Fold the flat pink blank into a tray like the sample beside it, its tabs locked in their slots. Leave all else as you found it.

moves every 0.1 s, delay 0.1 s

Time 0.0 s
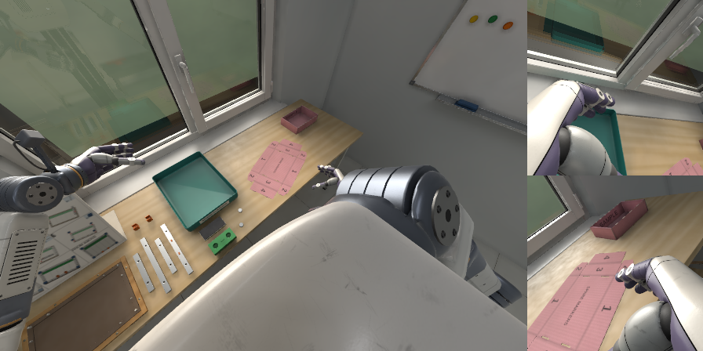C554 R562664368419548534538499593096t515488623i521606624m504606625r487607622l472604602e602602260 L405596341569545556570480431096t515512623i521394624m504394625r487393622l472396602e392602220 E458555

hold
B500498500
B500494502
B500488503
B500481505
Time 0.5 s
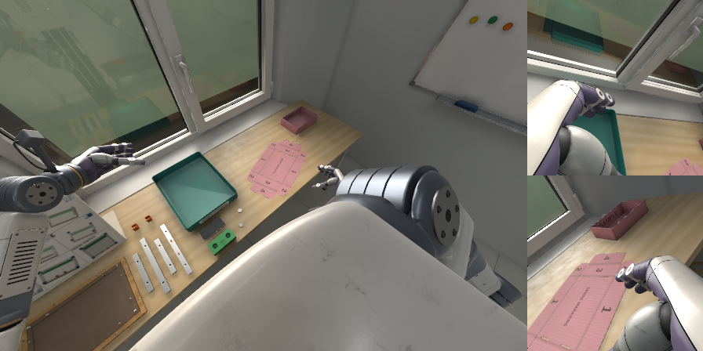C554 R562664369419548534538499593096t515488623i521606624m504606625r487607622l472604602e603602260 L405596341569545557570480431096t515512623i521394624m504394625r487393622l472396602e392602220 E458555

B500474507
B500467509
B499461510
B499456511
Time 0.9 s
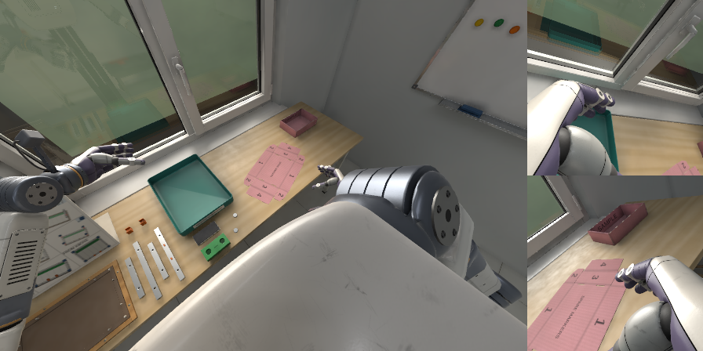C554 R562664369419548534538499592096t515488623i521606624m504606625r487607622l472604602e601602258 L405596341569545557570480431096t515512623i521394624m504394625r487393622l472396602e391602219 E458555

B499451513
B498446514
B497441516
B496438516
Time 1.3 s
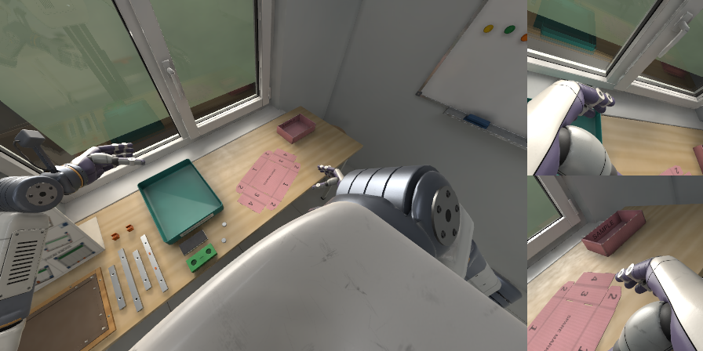C554 R562664369419548534538499593096t515488623i521606624m504606625r487607622l472604602e601602258 L405596341569545556570480431096t515512623i521394624m504394625r487393622l472396602e390602219 E458555

B495434517
B494430518
B493428519
B492426520
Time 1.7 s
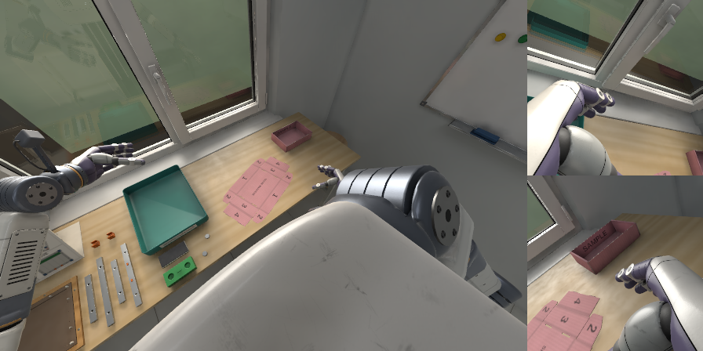C554 R562664369419548534538499593096t515488623i521606624m504606625r487607622l472604602e600602257 L405596341569545556570480431096t515512623i521394624m504394625r487393622l472396602e389602219 E458555

B491425520
B490424520
B488423520
B487423520
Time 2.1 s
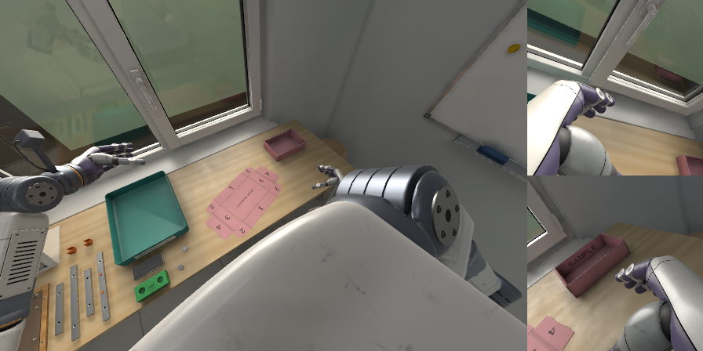C554 R562664369419548534538499593096t515488623i521606624m504606625r487607622l472604602e599602257 L405596341569545556570480431096t515512623i521394624m504394625r487393622l472396602e388602219 E458555

B487425520
B486426520
B484428519
B484431519
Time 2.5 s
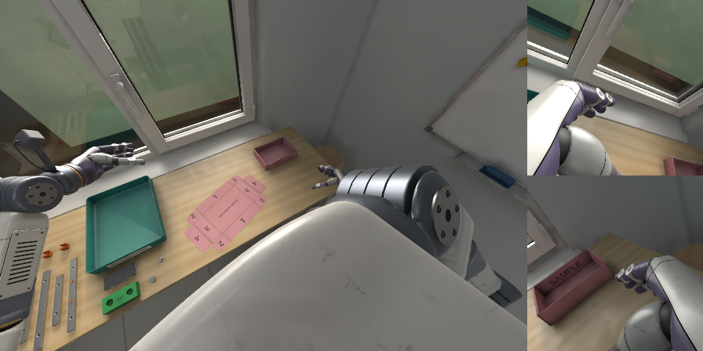C554 R562664368419548534538499593096t515488623i521606624m504606625r487607622l472604602e599602257 L405596341569545556570480431096t515512623i521394624m504394625r487393622l472396602e388602219 E458555

B485435518
B485438517
B484442515
B485448514
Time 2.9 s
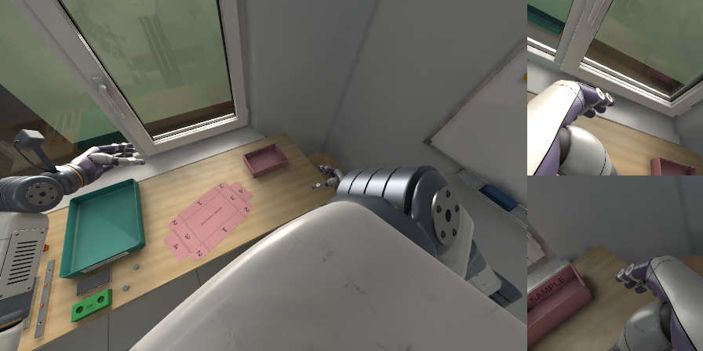C554 R562664369419548534538499593096t515488623i521606624m504606625r487607622l472604602e602602260 L405596341569545556570480431096t515512623i521394624m504394625r487393622l472396602e392602220 E458555

B486452513
B487458512
B488463510
B490468509
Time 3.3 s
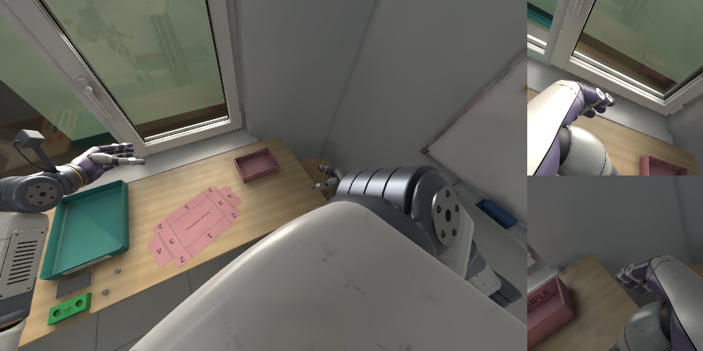C554 R562664368419548534538499593096t515488623i521606624m504606625r487607622l472604602e600602258 L405596341569545556570480431096t515512623i521394624m504394625r487393622l472396602e389602219 E458555

B492474507
B493481505
B495487504
B498492502
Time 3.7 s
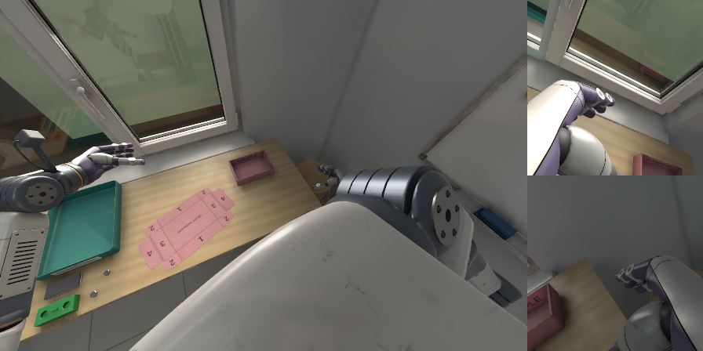C554 R562665368419548534538499593096t515488623i521606624m504606625r487607622l472604602e601602259 L405596341569545556570480431096t515512623i521394624m504394625r487393622l472396602e391602219 E458555

hold
hold
hold
hold
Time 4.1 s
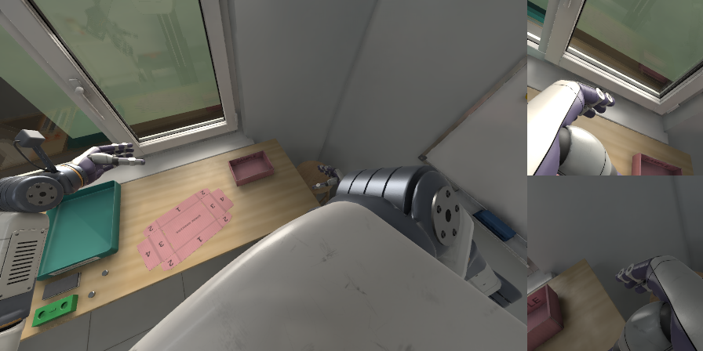C554 R562664368419548534538499593096t515488623i521606624m504606625r487607622l472604602e602602259 L405596341569545556570480431096t515512623i521394624m504394625r487393622l472396602e392602220 E458555

hold
hold
hold
hold
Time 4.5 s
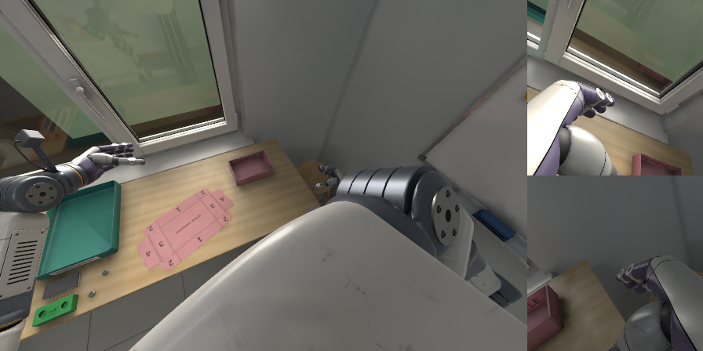C554 R562664368419548534538499593096t515488623i521606624m504606625r487607622l472604602e602602260 L405596341569545556570480431096t515512623i521394624m504394625r487393622l472396602e392602220 E458555

hold
E502500
E518502
E548506
E583511
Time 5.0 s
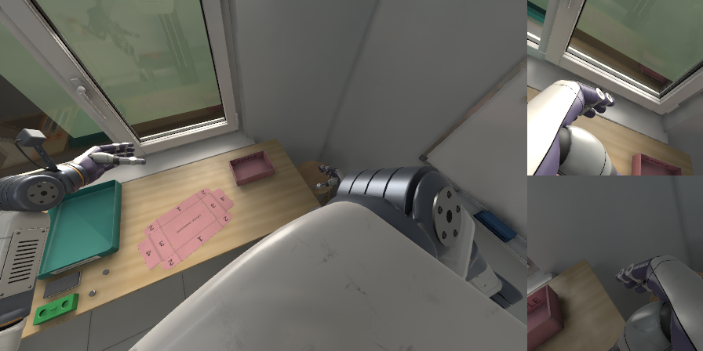C554 R562664368419548534538499592096t515488623i521606624m504606625r487607622l472604602e602602259 L406596342569545556569480431096t515512623i521394624m504394625r487393622l472396602e392602220 E458555

E612515
E625517
E619516
E595513
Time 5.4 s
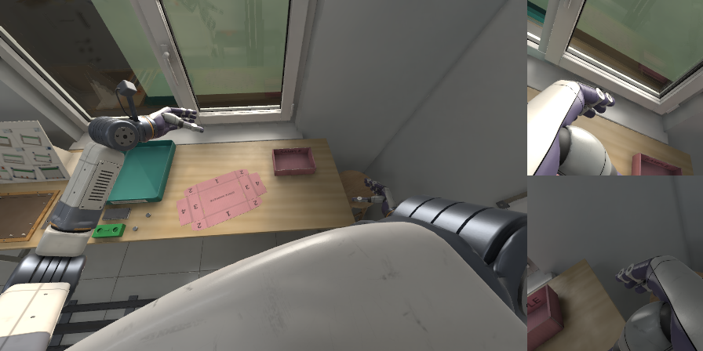C557 R610663334439548563571499570096t515488623i521606624m504606625r487607622l472604602e604602218 L455595371586545525537480409096t515512623i521394624m504394625r487393622l472396602e395601265 E481558

E559508
hold
hold
hold
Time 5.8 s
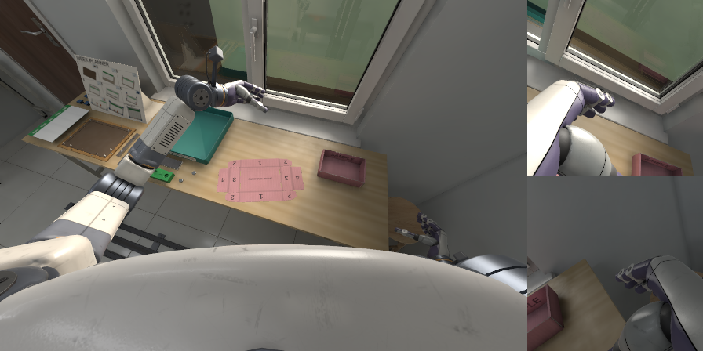C560 R635663296461548579589499545096t515488623i521606624m504606625r487607622l472604602e594601188 L499594379589545497507480402096t515512623i521394624m504394625r487393622l472396602e409600296 E499560

hold
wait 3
Li499500500m500508500r500503501
Li497500500m500530494r500525500l501510505
Li495500500m501553474r501555484l504540505
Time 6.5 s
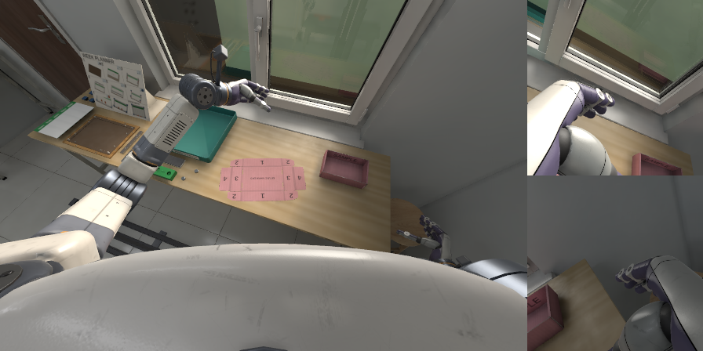C560 R636663293463548579590499543096t515488623i521606624m504606625r487607622l472604602e593601186 L502594379589545495505480402096t515512623i521394624m504396625r487394622l472396602e411600298 E500560

Li495500500m502550454r502558458l507562483
Lm502529458r502537447l506551456
Ll503523457
Ll500502475
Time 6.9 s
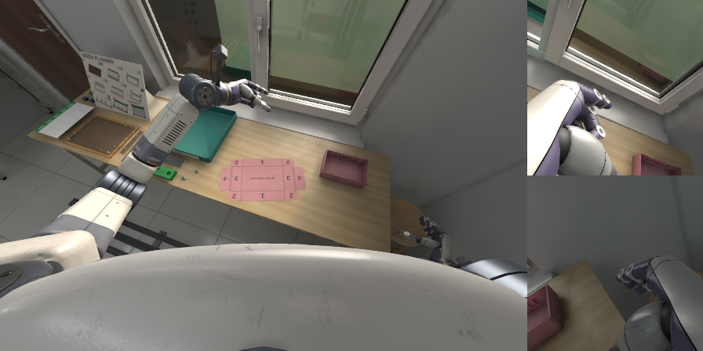C560 R636663293463548579590499543096t515488623i521606624m504606625r487607622l472604602e593601186 L502594379589545495505480402072t515512623i515395624m506456579r489460575l479462575e411600298 E500560

Lm500500498r501500496l500499494
Lm500500499l501500498
Rm500498500 Ll501500498
Ri498500500m500481499r500489501l500498501 Lr500500499
Ri496500500m500456485r500458494l502476507
